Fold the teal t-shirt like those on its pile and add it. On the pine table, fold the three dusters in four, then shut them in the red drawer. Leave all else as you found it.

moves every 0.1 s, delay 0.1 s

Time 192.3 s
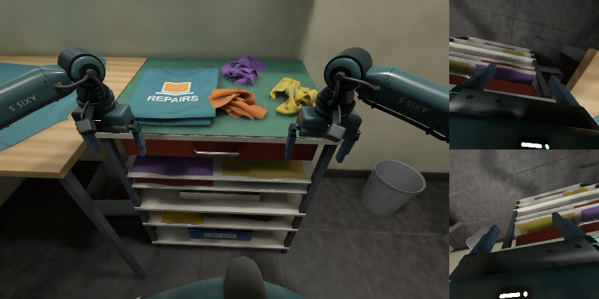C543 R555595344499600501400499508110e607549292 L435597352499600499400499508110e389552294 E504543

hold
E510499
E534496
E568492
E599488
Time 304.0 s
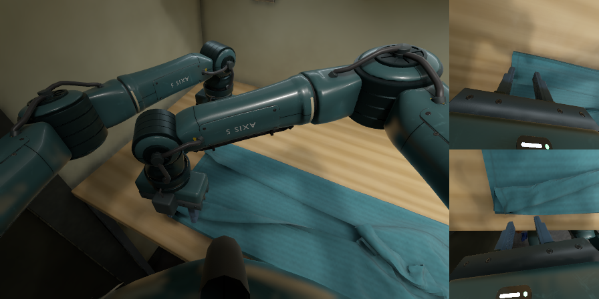C546 R479605307501600499597499474041e551536314 L497605367501600499587499451038e444551314 E500546

R482504521497509493500 L497508504498497495500e496501500
R489503512 Le497492502
L500500501500500499500e497484502
R501500500501500500500 Le500481503
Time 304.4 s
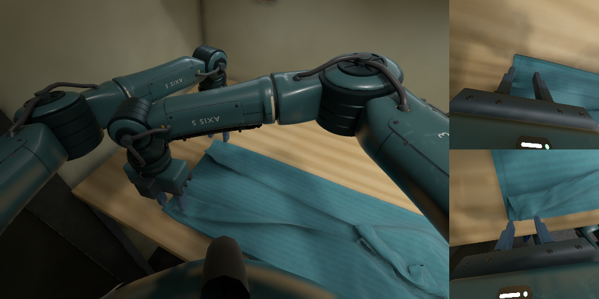C546 R474607314509599495593490465041e542538313 L497608368507600496588492453038e443550314 E500546

Le500481502
Le502483502
L500500500e503482501
Le506481500
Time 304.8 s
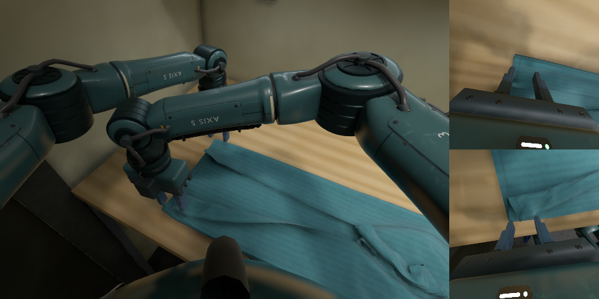C546 R474606314509599496593490465041e542538313 L496607368507600497588492453038e443542315 E500546

R500500500 Le507482499
Le509479499
R499500502500501499500 L499501500499500500500e511476499
R495503507499505495500 L498503502499498497500e502493500
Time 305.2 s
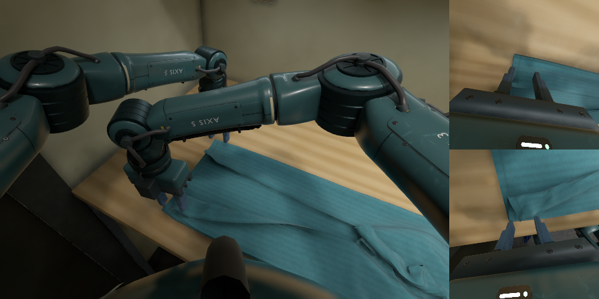C546 R474607314509599496593490465041e542538313 L497608368507600496588492453038e445536315 E500546

R490506511498509493500 L498508502498497495500
R492507509498507495500 L497510503498498496500
R497507505499503498500 L499509501e502504500
R498509503 L500509500
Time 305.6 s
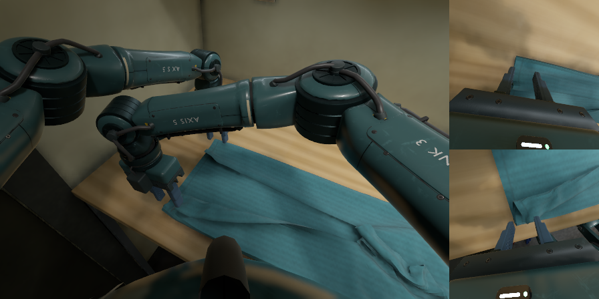C546 R471609317517598492588482457041e534540311 L496610369512599494589487456038e446535315 E500546

R498510503 L499509501
R498510503 L499509501
R499511502 L499509501
R499512501 L499509501
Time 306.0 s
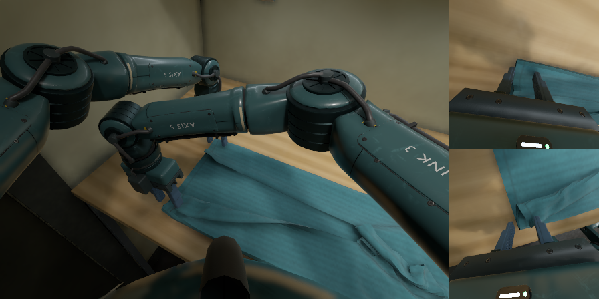C546 R470613319517598491588481456041e532542310 L495614369512599494589486456038e447537315 E500546

R499511501 L499508500
R500509500 L500506500
R500506500 L500505500
hold
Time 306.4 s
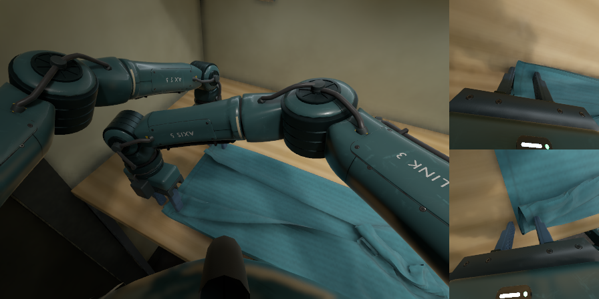C546 R470617319517598492588481456041e531545310 L495617370512599494589487456038e447539315 E500546

L500505500
hold
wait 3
R501504500500500499495 L501504499499500500497
R502504500500500499491 L502504499499500499492
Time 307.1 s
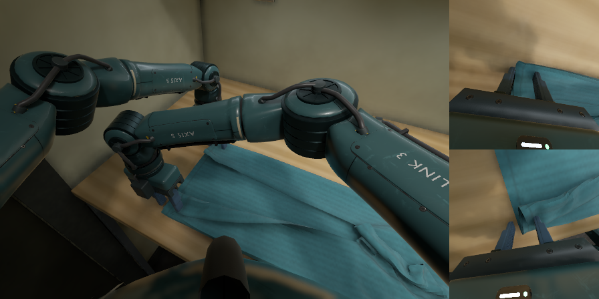C546 R470617320516598492588482456041e531545310 L495617370512599495589487456037e447539315 E500546

R503504499 L502504499
R504503498499500499495 L502503498499500500496
R505503498 L502503498
R504503499499500499494 L502503498500500500495
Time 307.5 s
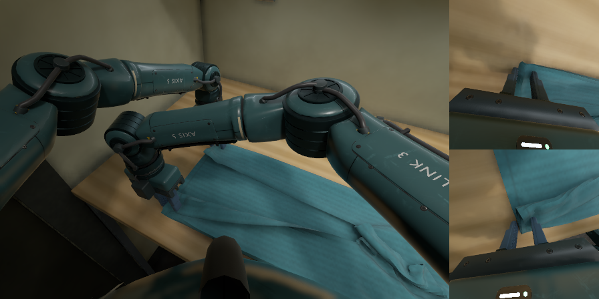C546 R470617319516598492588482456028e532545310 L496617370512599494589486456026e448539315 E500546

R504503499 L502503498
R503502499500500499494 L502502499499500500495
R503502499
R502503499500500500495 L501503499500500500495
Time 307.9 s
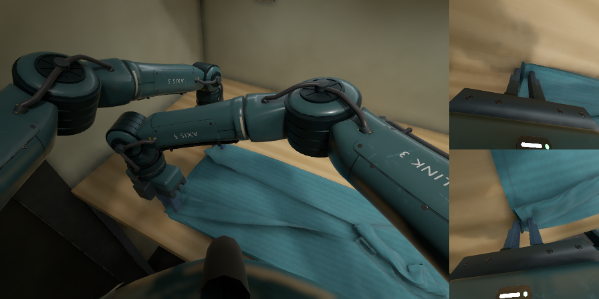C546 R471617319517598492588481456018e533545310 L496617369512599494589486456018e448539315 E500546

R502503499 L502502499
R502503500500500500495 L501502499500500500495
R502503500 L502502499
R502503499500500500497 L502503499500501500495
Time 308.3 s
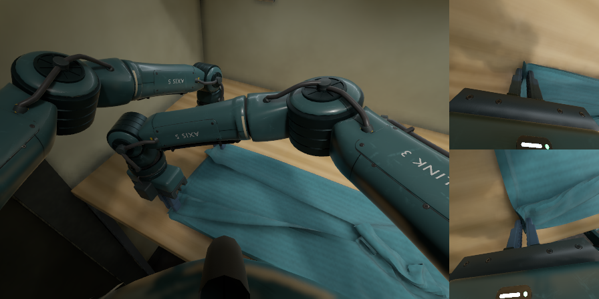C546 R472617318517598492588481456010e533544310 L497617369513599494589486456011e448539315 E500546

R503503499 L502503499
L502502499
R503503499 L503502498
hold
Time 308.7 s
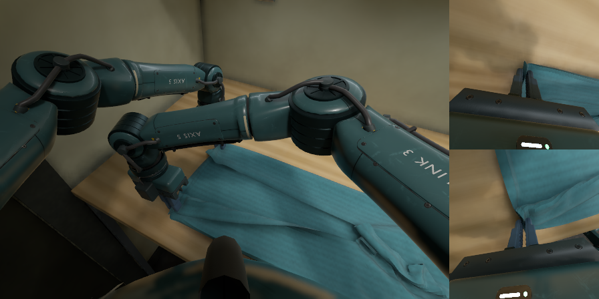C546 R472617318517598492588481456008e534544311 L498617369513599494589486456008e448539315 E500546

hold
hold
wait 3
R504500498 L503499498
R506495497500500501500 L506494496
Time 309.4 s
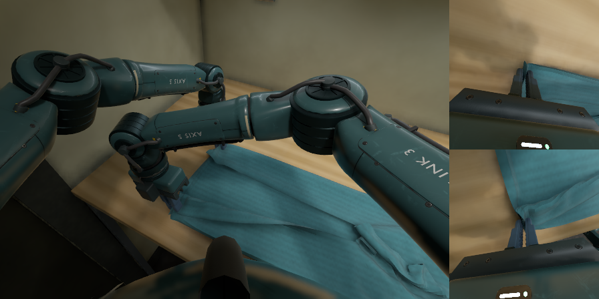C546 R473617318517598492588481456008e534544311 L498617368513599494589486456008e448539315 E500546

R510486495501500503500 L511486494
R514478493502500503500 L515478492
R516475492501500503500 L518474491500500501500
R516476491501500503500 L518475490500500502500
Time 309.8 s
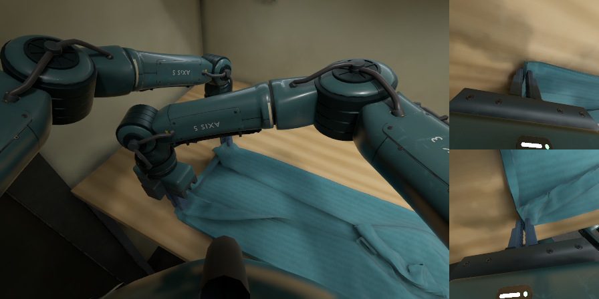C546 R478610315513599494589486456007e541540313 L503610365512599494589486456008e448534315 E500546

R517477491 L517476490501500502500
R517477490500501502500 L517477491501500502500
R517477490501501502500 L517477491501500502500
R518478491501500502500 L518478491501500502500
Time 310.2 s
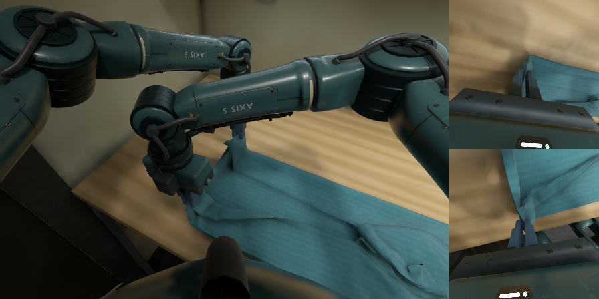C546 R485599311509600495589490455007e552533314 L511599361509599496589490456008e453527314 E500546

R518478491500500502500 L519478490501501502500
R519478490500500502500 L519478490501501502500
R519479490501500502500 L519478490501500503500
R519478490501500502500 L520478490501500503500
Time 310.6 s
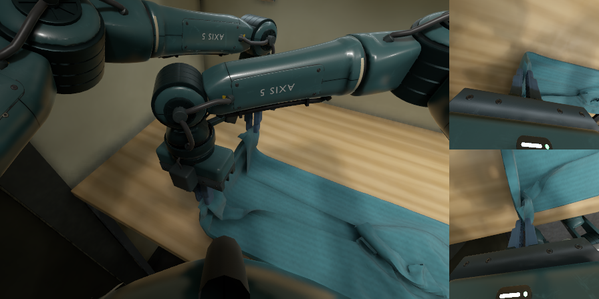C546 R493589307505600497589494455007e563527314 L519589356506600497589494455008e458521312 E500546

R519479490500500502500 L520479489501500502500
R520479490500501502500 L520480489501500502500
R520480490501501502500 L520480490501500502500
R519481490 L519481490501501502500
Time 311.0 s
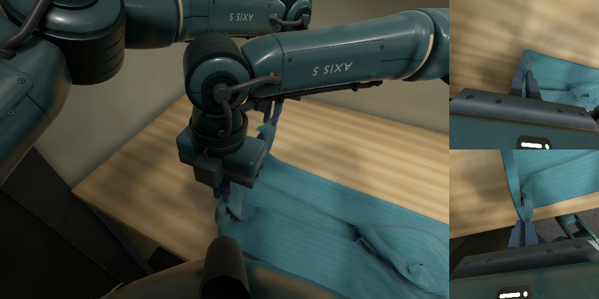C546 R502579302502600499589498454007e574522311 L528580352502600499589498455008e466517308 E500546

R514486493500500501500 L514486492500501502500
R508491496500500501500 L509492495500500501500
R504497498 L504497498
L501499500
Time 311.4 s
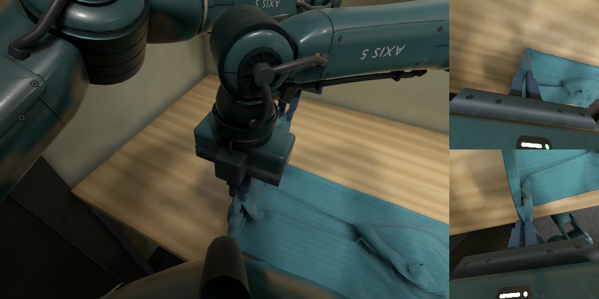C546 R507574299500600500589500454007e581519309 L534574349500600500589500454008e473515305 E500546

hold
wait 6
R499500500 L499500500 B500500499
R498500500 L497500501 B500500498
R497500501500499500500 L496500502500499500500 B500500496
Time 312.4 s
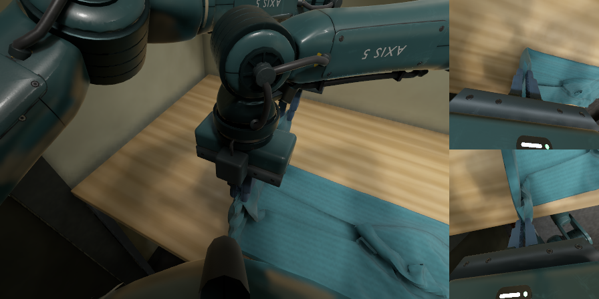C546 R507574299500600500589500454007e581519308 L534574349500600500589500454008e473515305 E500546

R497500501 L495500502 B499499495
R496500500500498500500 L494500502500499500500 B499499493
R495500500 L492500502500498501500 B499499492
R494500501500498500500 L490500503500498501500 B500500490
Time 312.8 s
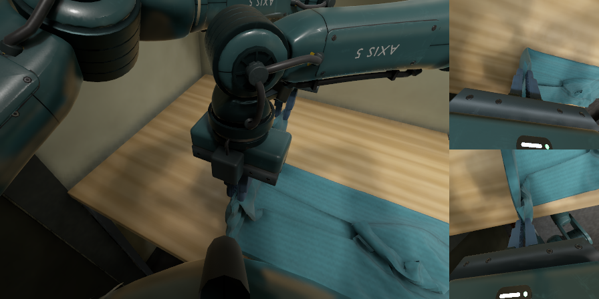C546 R506574299500600500590500456007e579519309 L532574350500600500590500455008e471514306 E500546

R494500502500498500500 L489500503500498500500 B500500489
R493500502500497500500 L489500503500497500500 B499499487
R492500501500497500500 L487499503500497500500e489492501 B499499487
R491500500501497501500 L486499503500497500500 B499499485
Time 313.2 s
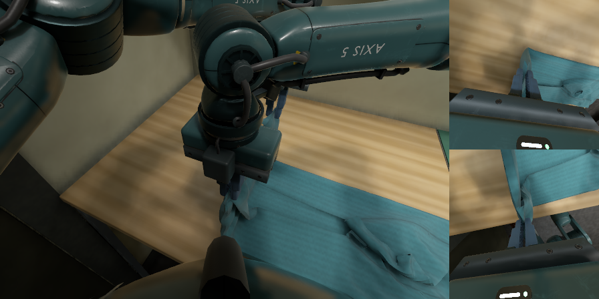C546 R503574300500600499591499459007e577519310 L527574351500600500591500459008e467513307 E500546

R490500501501497501500 L484500504500497500500 B499499484
R489500501500497500500 L484501504500497500500 B498498483
R489500501500497500500 L483499504500496500500 B498498482
R489500500500496500500 L482499503500496500500 B499499481
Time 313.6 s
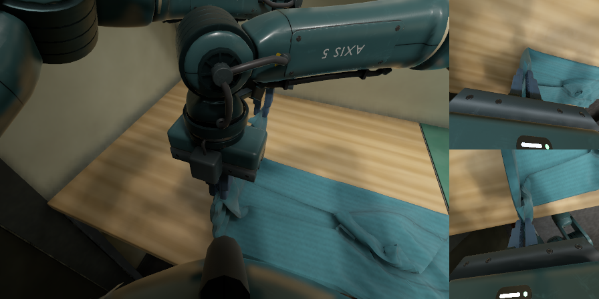C546 R499574301500600500593500463007e572519311 L520575353500600500593500463008e461510308 E500546

R488500501500496500500 L481500503500496500500 B499499480
R487500501500496500500 L479501504500496500500 B498499479
R487500500500495500500 L479500503500496500500 B498498479
R487500500500495500500 L479499502500496500500 B498498478
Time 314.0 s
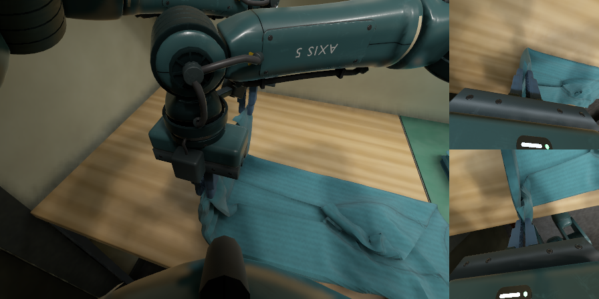C546 R493574301500600500595500469007e567519312 L511575354500600500595500469008e453509308 E500546

R486500500500496500500 L478500503500495500500 B499498477
R486500499500496500500 L477500503500495500500 B499499477
R486500499500495501500 L477500502500496501500 B498499477
R486500499500495501500 L477500501500496501500 B498498477
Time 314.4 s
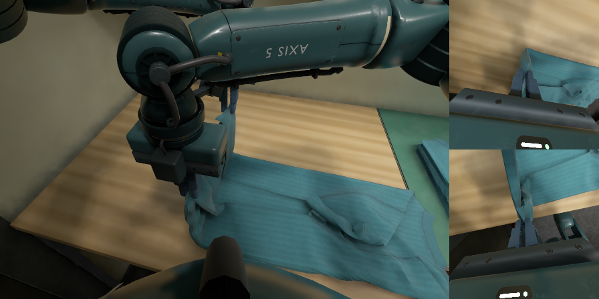C546 R487574301500600500597500476007e560520312 L501574355500600500597500476008e444507308 E500546

R486499499500495500500 L477499501500495500500 B498498476
R486500499500495500500 L476500501500495500500 B498498476
R485500498500496500500 L476500500500495500500 B498498476
R486500498500496500500 L477500499500495500500 B498498476
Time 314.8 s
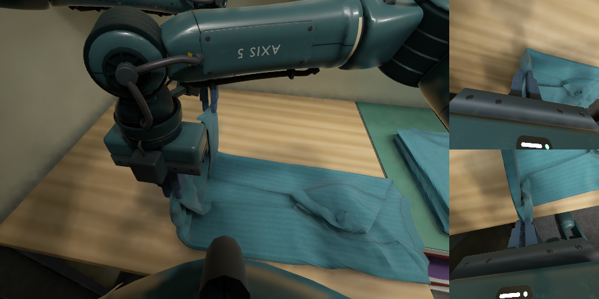C546 R481574300500600500599500484007e554520312 L491574356500600500599500483008e436505307 E500546

R486500498500495500500 L477500499500495500500 B498499476
R486500497500495500500 L476500499500496500500e484494494 B498499477
R486500497500496500500 L477499499500496500500 B499498477
R487500497501496501500 L479499498500495500500 B499498478
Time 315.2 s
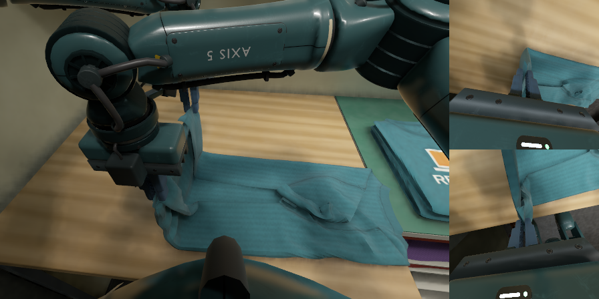C546 R475574299500600500600500491007e548520312 L480575355500600500600500491008e428503305 E500546

R488500498500496501500 L479500498499495500500 B498498478
R487500497500495500500 L478500497499496500500 B498499478
R488500496500496500500 L480500497500496501500 B498499479
R489500497500496500500 L481500497500496501500 B499499481
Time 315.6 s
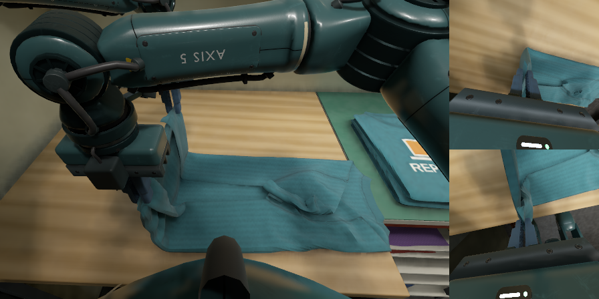C546 R469574298500600500600500498007e542520311 L471574354500600500600500498008e420502302 E500546

R489500497500496500500 L482500497500497500500 B499498482
R490500497500497500500 L483500497500497500500 B499498482
R491500497500497500500 L484500497500497500500 B499499483
R491500497500497501500 L485500497500497500500 B499499484
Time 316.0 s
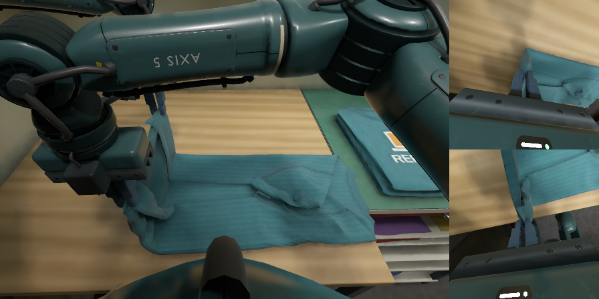C546 R464574297500600500600500503007e537521309 L463574353500600500600500503008e414502299 E500546

R491500497500497500500 L486500497500497500500 B499499486
R493500497500497500500 L488500497500497500500 B499499487
R494500497 L489499497500497500500 B499499488
R494500498500498500500 L490500498 B499499489
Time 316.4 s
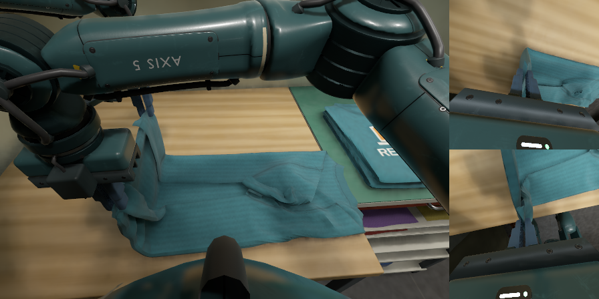C546 R460574296500600500600500508007e533521308 L457575352500600500600500508008e409502297 E500546

R495500498500498500500 L491500498500499501500 B499500491
R496500498 L493500498500498501500 B499500493
R496500498500499500500 L494500498 B499499494
R497500499 L496500499 B500499495
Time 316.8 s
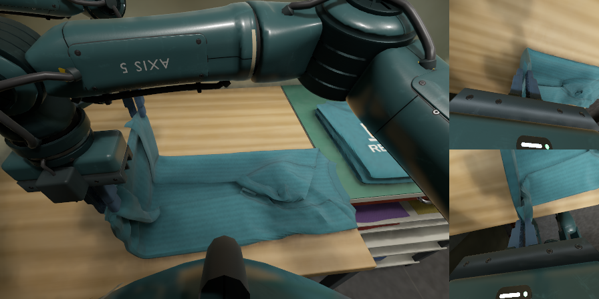C546 R458574295500600500599500510007e531521308 L453575351500600500599500511008e407501295 E500546

R499500500500499500500 L497500499 B500500496
R499500500 L498500500
L499500500500499500500
hold
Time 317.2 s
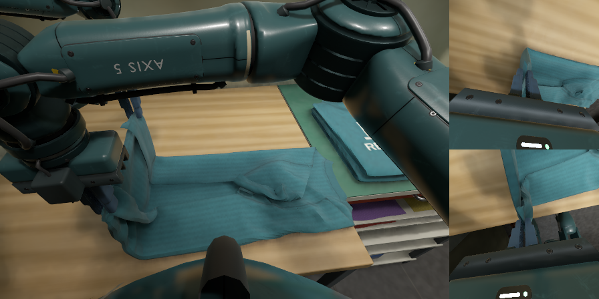C546 R457574294500600500599500512007e530521307 L451575350500600500599500511008e405502294 E500546

hold
L500500500
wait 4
R503496500 L503496500
R507491501 L507491501e502502503
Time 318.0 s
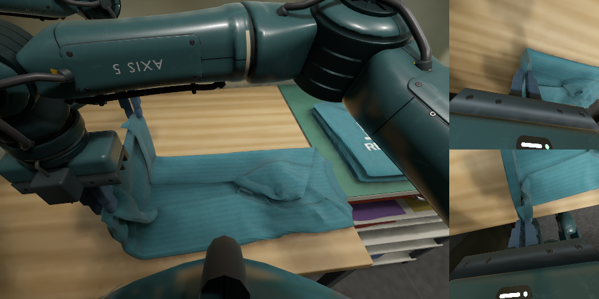C546 R457574294500600500599500512007e530521307 L451574350500600500599500512008e405502294 E500546

R513483502500500501500 L514483502500500501500e506502505
R518478502500500502500 L518478503500500502500
R522477502499500502500 L521477502
R523477503499500502500 L523477502499501502500
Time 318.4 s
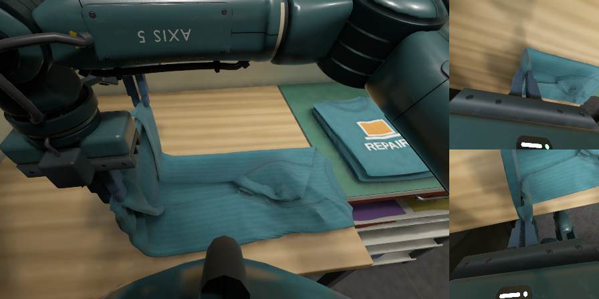C546 R464566295498600500599502512007e536518308 L458566351498600500599502512008e409501296 E500546

R523479503 L524479503
R524481503500500501500 L525480503500500502500
R525482503500500502500 L525482503500500502500
R526483503499500503500 L527484503500500502500
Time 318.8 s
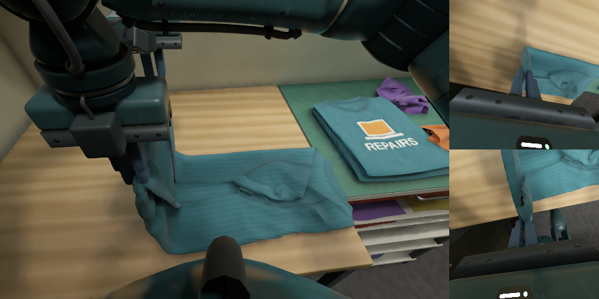C546 R474557296495600500599505512007e547514310 L469557352495600499599505511008e418497298 E500546

R527484503499500503500 L528486503500500502500
R528485503499500502500 L529486503499500503500
R529487503499501502500 L529487502499501503500
R529490503499501503500 L530490502500501503500
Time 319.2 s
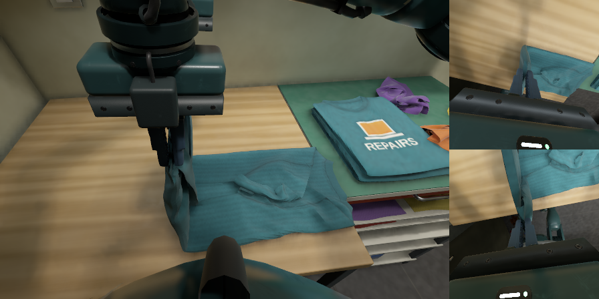C546 R487550298491600499599509511007e561513310 L481550354491600499599509511008e432495301 E500546

R528495504500500503500 L529495503500500503500
R528499503500500503500 L528500503500500503500
R527503503499500503500 L527504503500500503500
R526506503499500503500 L527506503500500504500
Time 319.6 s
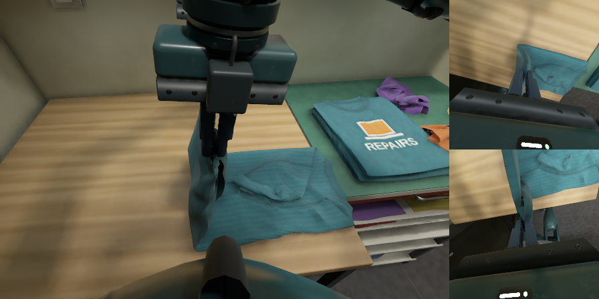C546 R500549299486599499598514511007e576515309 L494549355487599498599514510008e446497303 E500546

R526510503499500503500 L527510503500501503500
R526513504499500503500 L526514503500501503500
R526517504499500503500 L526518503500500503500
R526520503500501503500 L526521503500500503500
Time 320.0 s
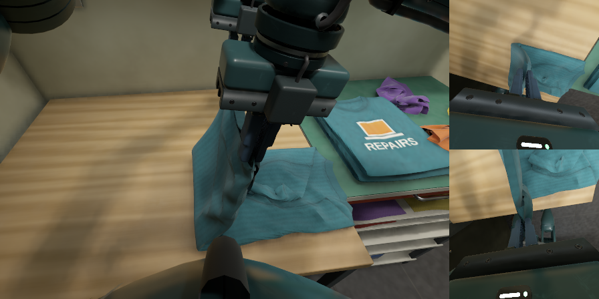C546 R511554300481598498598519510007e590522306 L506554356481598498598519510008e461503304 E500546

R525524503500501503500 L525525503500500503500
R523526502499500503500 L524526503500501503500
R515518502 L518518501500501502500e525534500
R508509501500500501500 L508509500e509528505
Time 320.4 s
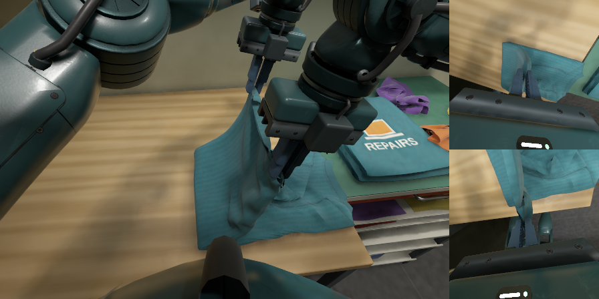C546 R522564301477597497597523509007e604531299 L517564357477597498597523508008e477515303 E500546

R503505501 L500505501500499500500e501517504
R503505501 L500505501e501510502
R503503500 L502504500501500501500
hold
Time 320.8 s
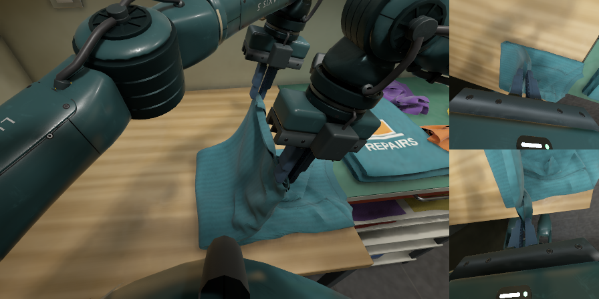C546 R524567302476597498597524509007e608534297 L518567357477597497597523509008e480524305 E500546

hold
hold
hold
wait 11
R498500500 L498500500
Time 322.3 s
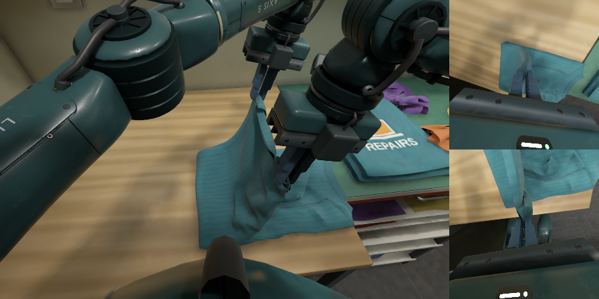C546 R524567302476597498597524509007e608534296 L518567357476597498597524509008e480524305 E500546

R495499499 L496499500
R491499499500500499500 L492498500500500499500
R489499499 L489498500
R490499499 L491498500
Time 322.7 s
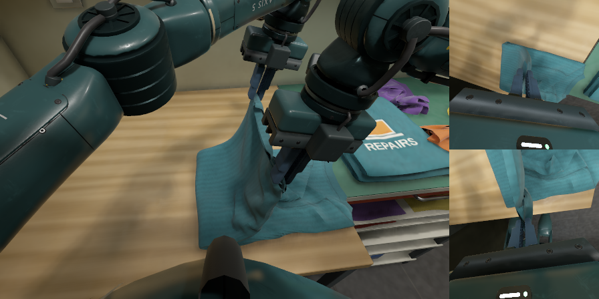C546 R522567301477597497597523510007e605534298 L516567357477597498597524509008e475524307 E500546

R494499499 L495499499499500499500
L498499499
hold
hold
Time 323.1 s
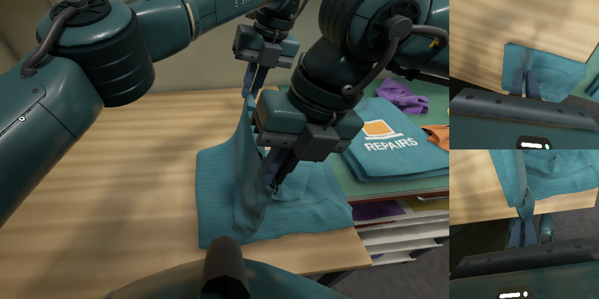C546 R519566301477597497597523509007e603533300 L513566357478597498597522509008e470523309 E500546

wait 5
R499500500 L499500500 B500500499
R498500501 L497500500500499500500 B500499497
R496500501500499499500 L495500501 B500499496
R496500501 L494500501500499500500 B500499495
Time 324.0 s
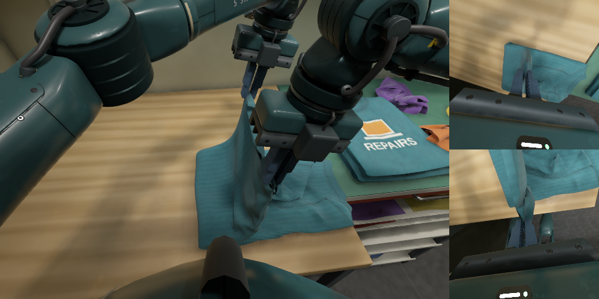C546 R518566301477597497597523509007e602533300 L513566357478597498597522510008e470523309 E500546

R495500501500499500500 L492500501500498500500 B500499494
R494500501500498501500 L490500501 B499498492
R493500501500498500500 L489500501500499500500 B499497491
R492500501500498500500 L488500501500498500500 B499497490
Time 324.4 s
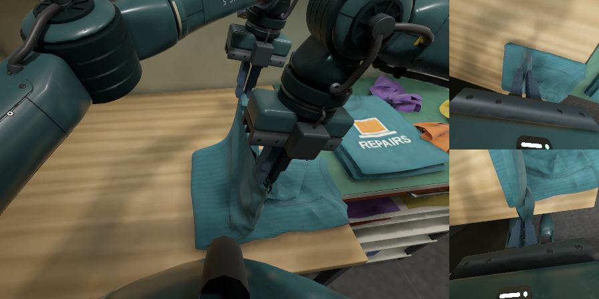C546 R516566302477597497597523512007e600533302 L509566358478597497597522512008e466523310 E500546

R491500502500498500500 L487500501500497500500 B500498489
R490500502500497500500 L485500501500497500500 B500498487
R489500501501497500500 L483500501500497500500 B499497486
R488500501500497500500 L483500500500497501500 B499496485
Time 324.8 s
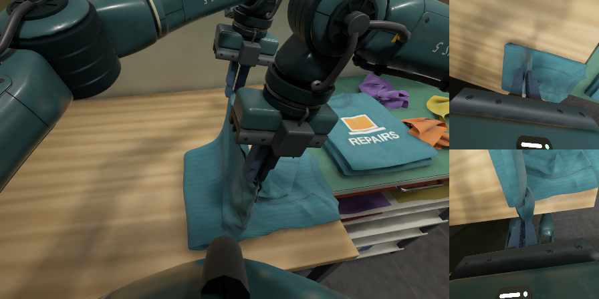C546 R512566302478597496596522515007e596532304 L504566358478598497596522515008e459523312 E500546

R488500501500497500500 L482499500500497501500 B499496484
R487500502500497500500 L480500501500497500500 B499496483
R486500502500497501500 L479500500500496500500 B499496482
R485500501500496501500 L478500499499496500500 B499495481
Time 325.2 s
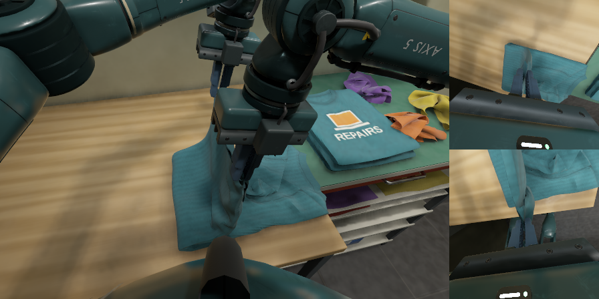C546 R507566303478598495595522520007e590532307 L495566358478597496595523520008e450523313 E500546

R485500501500496500500 L477500499499496500500 B499495480
R484500501500496500500 L477500499500496500500 B499495480
R483500500500496500500 L475500499500496500500 B499495479
R483500500500496500500 L474500499500496500500 B499495478
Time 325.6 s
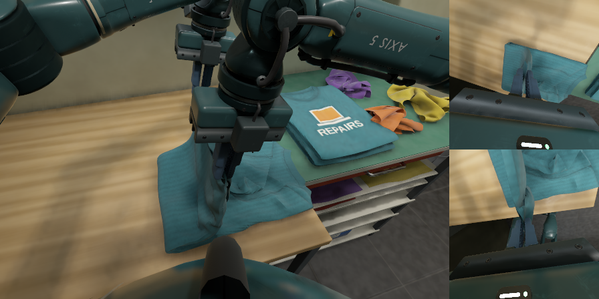C546 R500566304478597494594523526007e583532310 L485566358478597494594523526008e440523313 E500546

R483500500501495500500 L475500498500496500500 B499495478
R482500500501495500500 L474499497500495500500 B499495478
R482500499500496500500 L473499496500495500500 B499495477
R482500499500496501500 L473500496500495500500 B499494476
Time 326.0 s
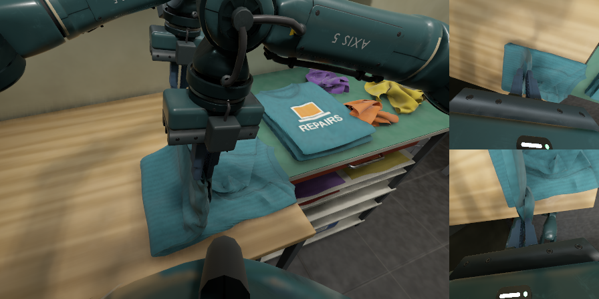C546 R492566304479598493592522533007e575531312 L473566357479597493592522532008e429523312 E500546

R482500499500495501500 L473500496499495500500 B499494476
R481500498500495500500 L473500495499495500500 B499494476
R480500498500495500500 L472500494500495500500 B499494476
R481500498500495500500 L472500494500495501500 B499495476
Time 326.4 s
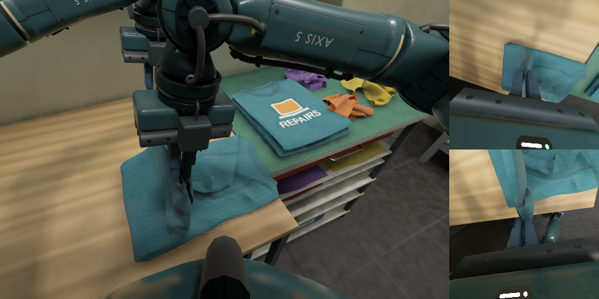C546 R483566303479597491589522539007e566531314 L461566355480598491589522539008e418524309 E500546

R482500497500495500500 L473499494500496501500 B498495476
R482500497500496500500 L473500493500496500500 B498494476
R482500496500496501500 L473500492500495500500 B499494477
R482500496500495501500 L474500492500495500500 B499494477
